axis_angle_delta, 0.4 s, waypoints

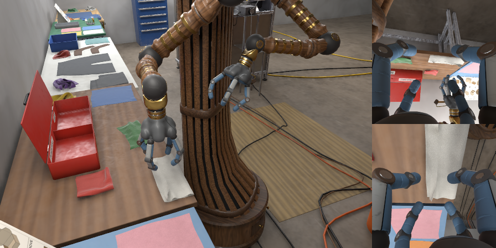R -26 -642 975, 0 0 -100, 100 5 0, 79, tips 0 -50 178, 49 0 178, 0 49 178, -49 0 178. L 70 -250 1050, -30 -49 -82, 91 13 -40, 100, tips 0 60 179, 60 0 179, 0 -60 179, -60 0 179. Base. Camera 443 -1317 1599, -41 76 -51, 89 45 -3

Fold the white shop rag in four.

right position: -1.6 2.1 -1.8; rotation: 0.12 -0.02 -0.99 0.6; gripper: 6.9; thumb: 0.0 0.5 0.0; index: -0.6 0.0 0.0; middle: 0.0 -0.5 0.1; ring: 0.6 0.0 0.0
left position: 0.0 0.0 0.0; gripper: 10.0; thumb: 0.0 0.1 0.0; index: 0.0 0.0 0.0; middle: 0.0 0.0 0.0; ring: 0.0 0.0 0.0
base: 0.0 0.0 0.0
